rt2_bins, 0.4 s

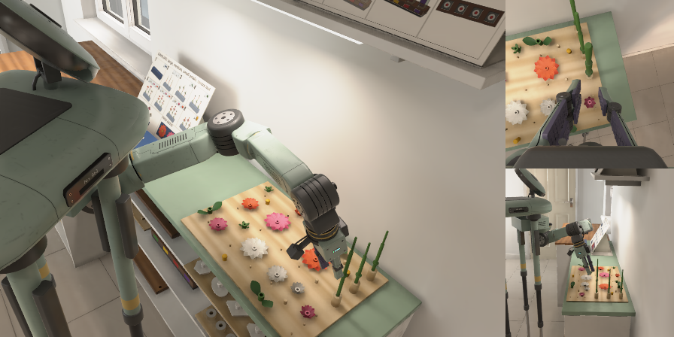R 209 -612 176, 24 -28 -93, -75 -66 0, 28. Base. Camera -438 -566 878, 78 20 -59, 29 -95 7

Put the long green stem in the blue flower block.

0 141 114 126 128 128 128 195 128 128 128
